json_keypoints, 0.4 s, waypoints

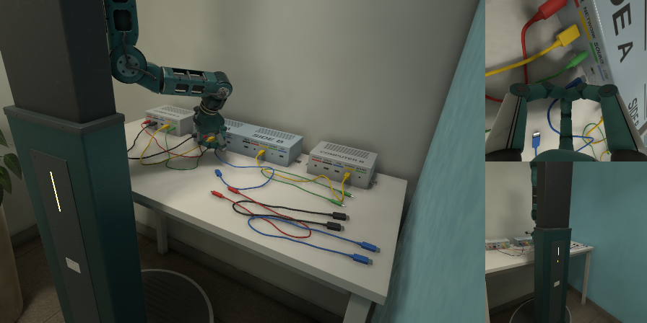R 341 -121 35, 41 -13 -90, 37 -88 29, 1, tips 0 -10 137, 5 3 134, -9 5 136. Base. Camera -530 -605 454, 82 37 -43, 43 -90 5
{"arm": {"points": [292.3, -105.7, 143.8, 337.2, -111.9, 32.2, 344.9, -130.4, 38.4], "thumb": [0.0, -10.4, 137.1], "index": [4.7, 2.7, 134.2], "middle": [-9.1, 5.2, 136.2]}, "base": [0.0, 0.0, 0.000]}

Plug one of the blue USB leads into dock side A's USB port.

{"arm": {"points": [296.2, -106.7, 142.6, 341.8, -113.3, 31.3, 349.2, -130.9, 37.2], "thumb": [0.0, -2.4, 132.1], "index": [-0.3, -0.3, 130.2], "middle": [0.9, -0.8, 129.5]}}
